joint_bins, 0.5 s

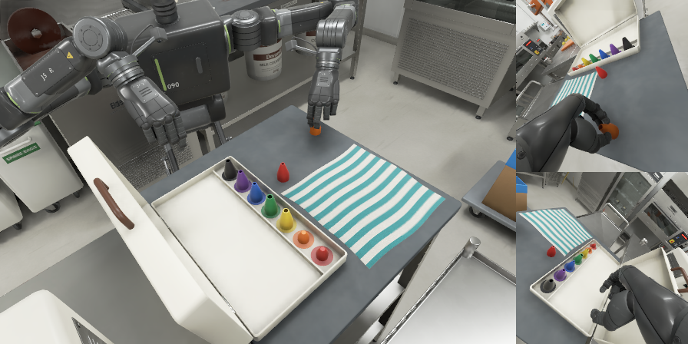R joints 108 39 -65 110 82 -91 46, 470 -96 1081, 0 0 -100, 90 43 0, 21, tips 15 22 124, 15 72 125, 6 43 74, -10 40 66, -21 39 59. L joints 90 88 -71 129 94 -63 6, 388 288 942, 0 0 -100, -79 61 0, 14, tips 15 -31 125, 24 -58 126, 6 -61 125, -10 -40 66, -22 -39 59. Torso joints 208. Base. Camera 1027 -93 1508, -67 21 -72, 37 92 -8

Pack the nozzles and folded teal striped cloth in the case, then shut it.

128 128 128 128 128 128 128 55 128 128 128 128 128 128 128 128 128 128 128 128 128 128 128 132 126 132 126 133 121 129 0 129 122 126 127 131 128 127 130 128 128 128 124 128 127 125 128 128 128 128
